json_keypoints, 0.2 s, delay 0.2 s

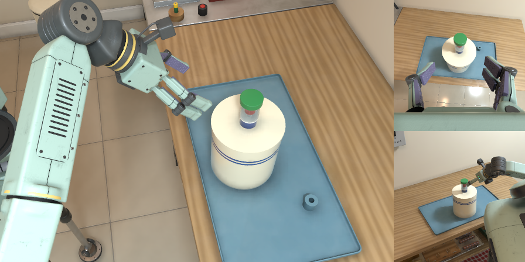R 575 160 316, 62 30 -72, 48 -88 4, 100. Camera 691 -310 853, -13 57 -81, 98 21 -1
{"arm": {"points": [500.6, 123.9, 402.6, 546.3, 212.9, 313.3, 603.8, 107.8, 318.5]}}

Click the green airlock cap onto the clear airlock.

{"arm": {"points": [497.8, 123.0, 402.2, 544.4, 211.9, 313.2, 601.3, 106.5, 318.5]}}
